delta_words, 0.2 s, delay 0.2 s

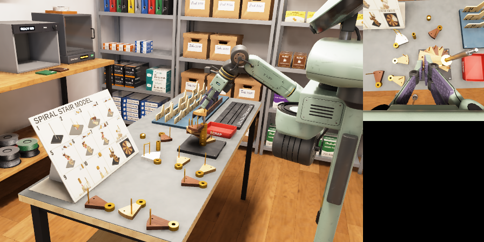R 113 376 1258, -46 86 20, 40 0 92, 3. Base. Camera 604, 1 34 94, 100 -4 0

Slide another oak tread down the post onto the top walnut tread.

R right 1 down 5 near 1 tipaway 0 close 3 B500500500
